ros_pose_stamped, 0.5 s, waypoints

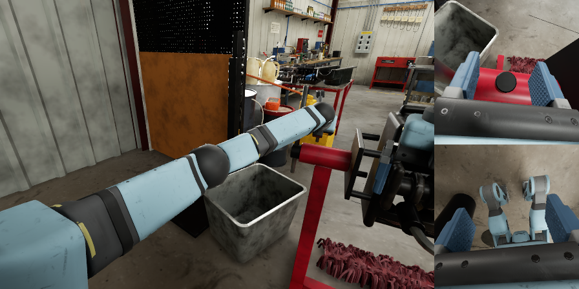R 511 -3 1033, 0 0 -100, 0 -100 0, 94. L 978 261 937, 83 18 -53, 21 -98 0, 66. Camera 138 59 1221, 70 58 -41, 64 -77 0
right_pose: {position: {x: 0.5114, y: -0.0031, z: 1.0328}, orientation: {x: 1.000, y: 0.000, z: 0.000, w: 0.000}}
right_gripper: {position: 0.0940}
left_pose: {position: {x: 0.9783, y: 0.2613, z: 0.9372}, orientation: {x: -0.870, y: -0.094, z: -0.481, w: 0.050}}
left_gripper: {position: 0.0661}

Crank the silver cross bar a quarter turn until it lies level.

right_pose: {position: {x: 0.5114, y: -0.0033, z: 1.0333}, orientation: {x: 1.000, y: 0.000, z: 0.000, w: 0.000}}
left_pose: {position: {x: 0.9171, y: 0.2747, z: 1.0094}, orientation: {x: -0.849, y: 0.028, z: -0.527, w: -0.039}}
